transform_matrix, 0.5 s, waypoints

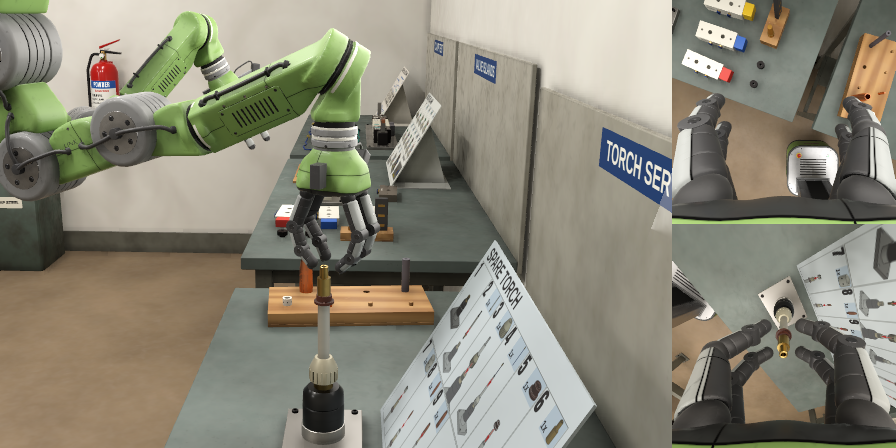R 484 -493 1045, -1 0 -100, 70 -71 0, 25, tips 18 -21 146, 18 21 146, -18 21 146, -18 -22 146. L 535 273 1096, 46 0 -89, 0 -100 0, 126, tips 18 74 147, 18 -74 147, -18 -74 147, -18 74 147. Base. Camera 177 -1447 1363, 30 92 -26, 95 -31 1
right matrix: 0.711 0.703 -0.005 0.484 0.703 -0.711 -0.003 -0.493 -0.006 -0.002 -1.000 1.045; gripper: 0.025; thumb: 0.018 -0.021 0.146; index: 0.018 0.021 0.146; middle: -0.018 0.021 0.146; ring: -0.018 -0.022 0.146
left matrix: 0.888 -0.004 0.460 0.535 -0.005 -1.000 0.001 0.273 0.460 -0.003 -0.888 1.096; gripper: 0.126; thumb: 0.018 0.074 0.147; index: 0.018 -0.074 0.147; middle: -0.018 -0.074 0.147; ring: -0.018 0.074 0.147
base: 0.000 0.000 0.000

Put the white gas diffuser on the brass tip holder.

right matrix: -0.137 0.991 -0.005 0.488 0.991 0.137 -0.002 -0.430 -0.002 -0.005 -1.000 1.047; gripper: 0.027; thumb: 0.018 -0.022 0.147; index: 0.018 0.022 0.147; middle: -0.018 0.022 0.147; ring: -0.018 -0.022 0.147
left matrix: 0.888 -0.004 0.461 0.535 -0.004 -1.000 0.000 0.273 0.461 -0.002 -0.888 1.096
